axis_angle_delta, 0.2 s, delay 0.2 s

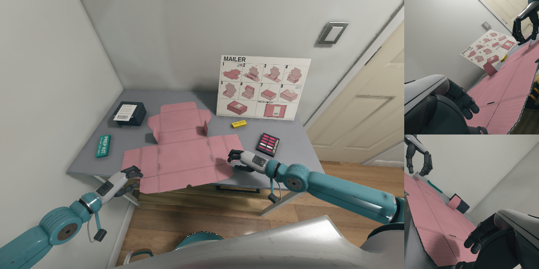R 386 -199 34, 41 36 -84, 62 56 54, 25, tips 16 27 124, 21 66 126, 4 67 125. L 389 189 36, 41 -37 -84, -62 56 -55, 25, tips 16 -27 125, 21 -66 126, 4 -67 126. Base. Camera 134 -15 581, 61 -12 -78, -19 -98 0

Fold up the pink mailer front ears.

right position: -0.1 1.6 -0.7; rotation: 0.25 0.97 -0.06 0.5; gripper: 2.6; thumb: 0.0 0.0 0.0; index: 0.0 0.0 0.0; middle: 0.0 0.0 0.0
left position: 0.1 -1.4 -0.9; rotation: 0.00 0.00 -1.00 0.5; gripper: 2.5; thumb: 0.0 0.0 0.0; index: 0.0 0.0 0.0; middle: 0.0 0.0 0.0
base: 0.0 0.0 0.0
